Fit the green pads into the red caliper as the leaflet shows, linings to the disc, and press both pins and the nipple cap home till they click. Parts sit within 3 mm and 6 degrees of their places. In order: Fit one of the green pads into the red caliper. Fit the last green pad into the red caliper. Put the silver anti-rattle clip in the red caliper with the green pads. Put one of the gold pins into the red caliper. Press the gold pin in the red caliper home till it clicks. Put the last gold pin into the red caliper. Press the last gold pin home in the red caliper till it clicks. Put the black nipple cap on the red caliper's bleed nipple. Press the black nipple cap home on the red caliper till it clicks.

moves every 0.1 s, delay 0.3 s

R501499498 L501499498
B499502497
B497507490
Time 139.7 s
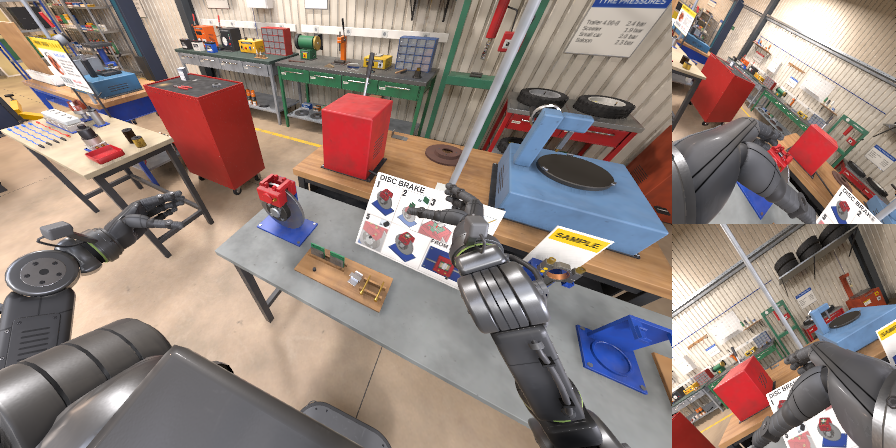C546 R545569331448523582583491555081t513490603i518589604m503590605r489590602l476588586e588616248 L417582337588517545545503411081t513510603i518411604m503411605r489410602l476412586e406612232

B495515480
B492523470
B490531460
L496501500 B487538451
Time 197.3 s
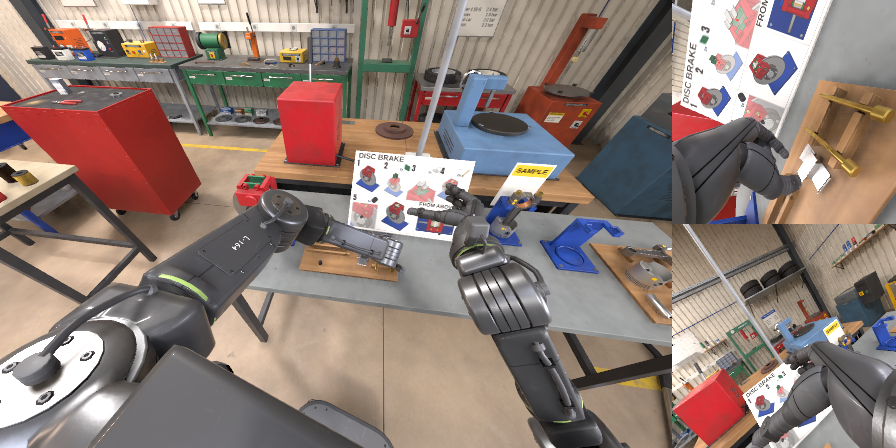C546 R544569331448523582583491555081t513490603i518589604m503590605r489590602l476588586e587616247 L524660368459590517471505404014t513480604i513442605m505463562r491466555l482467550e473580325

hold
hold
L499500499
Lt500497500i499501500
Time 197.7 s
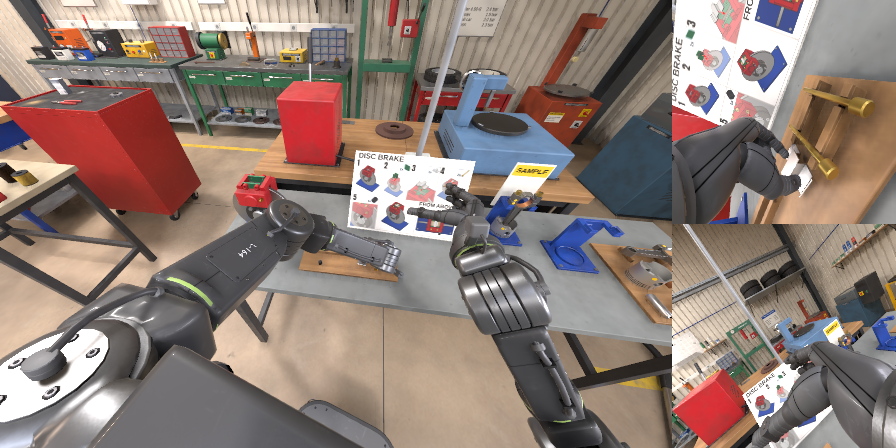C546 R544569331448523582583491555081t513490603i518589604m503590605r489590602l476588586e587616247 L525666368459590517471504404014t513480604i513442605m505463562r491466555l482467550e475584323

Lt500495500i499504500
Li500504500
Lt501495500i501504500
Lt501495500i501504500
Li500504500
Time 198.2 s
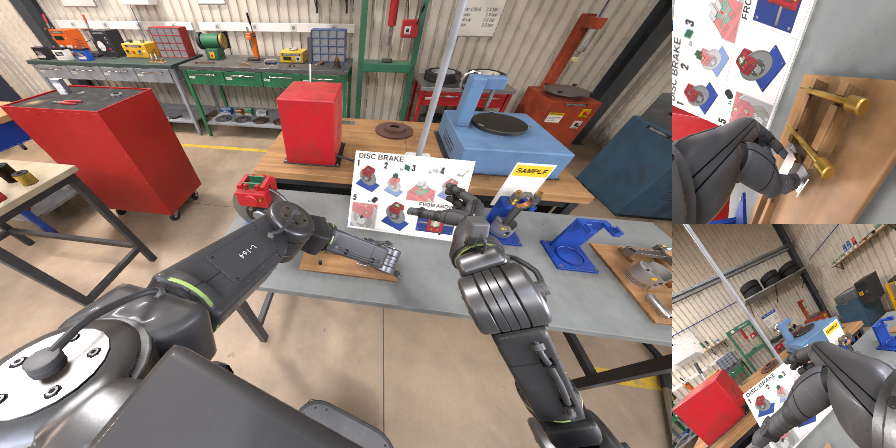C546 R544569331448523582583491555081t513490603i518589604m503590605r489590602l476588586e587616247 L525666368459590517471505404009t512476604i512445605m505463562r491466555l482467550e475584323

Lt501499500i499500500
Lt501495499i500504499m500500499
Lt501492498i501507498m500500497r500500497l500500498
Ll501500498
Lm500500497
Lt501495499i501505499m500500497r500500498l501500498
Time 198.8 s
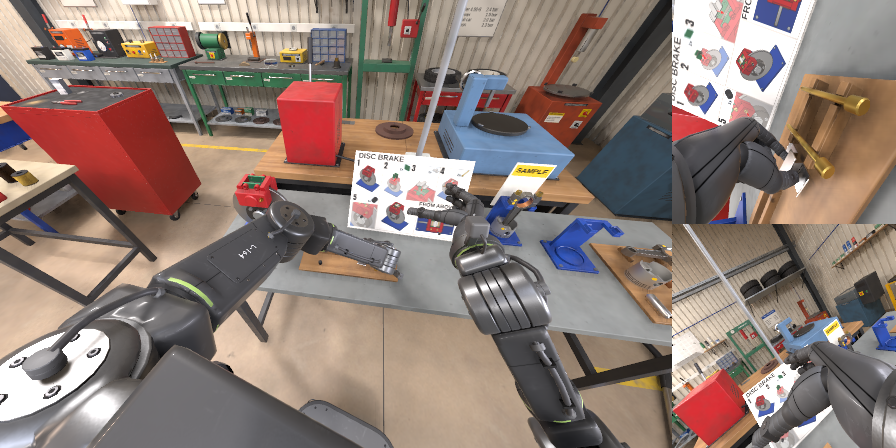C546 R544569331448523582583491555081t513490603i518589604m503590605r489590602l476588586e587616247 L525666368459590517471505404006t512474605i513447605m505463562r491466555l482467550e475584323

hold
Lr500499498
Ll500499499
L499497499
L499492499
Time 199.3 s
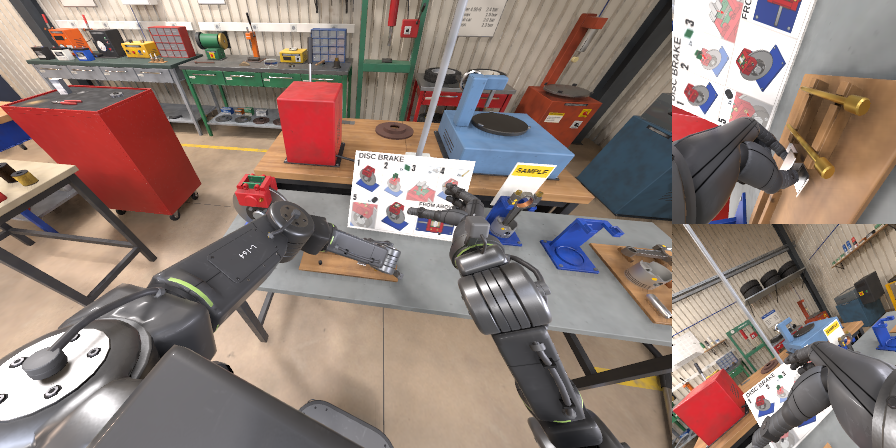C546 R544569331448523582583491555081t513490603i518589604m503590605r489590602l476588586e587616247 L525666368459590517471505404005t512473605i513447606m506463557r492466551l482467546e475584323

L499485500
L500477500
L500473499
L500474499
L499481499e498486505
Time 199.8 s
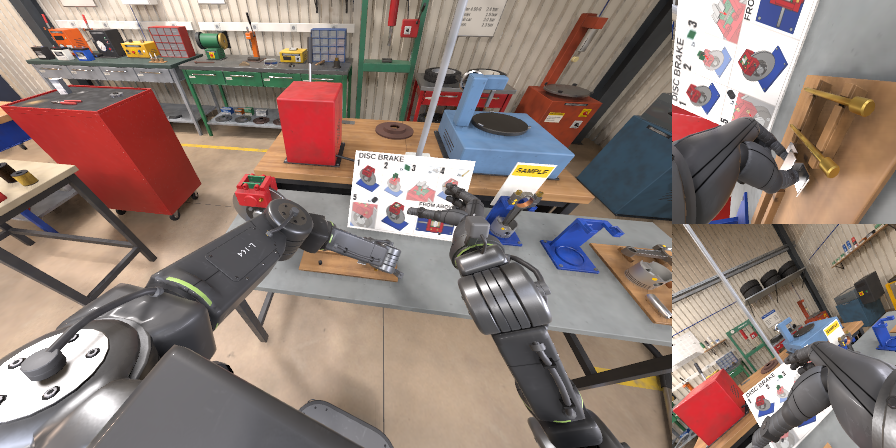C546 R544569331448523582583491555081t513490603i518589604m503590605r489590602l476588586e587616247 L524663368459590517471505404005t512473605i513447606m506463557r492465551l482466546e473581324

L499489499e499493502
Le503496501
hold
hold
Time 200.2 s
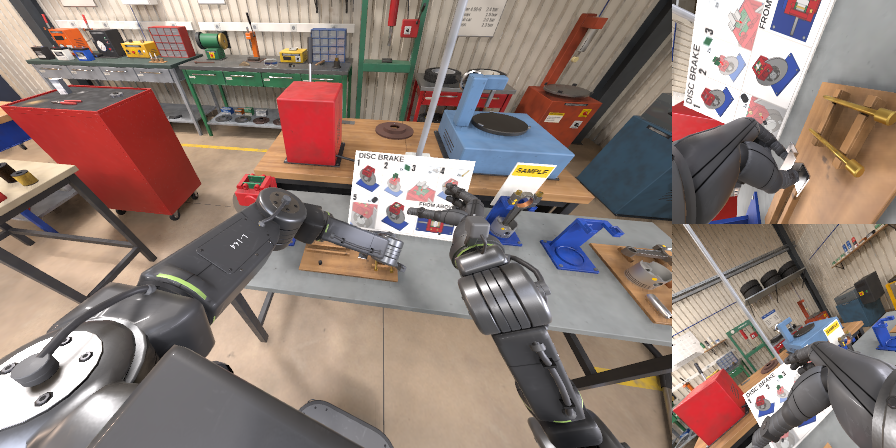C546 R544569331448523582583491555081t513490603i518589604m503590605r489590602l476588586e587616247 L524655368460590517471505404005t512473605i513447606m506463557r492465551l482466546e471577326

hold
L497494500500502500500
L493488501500505500500
L486477503500509500500
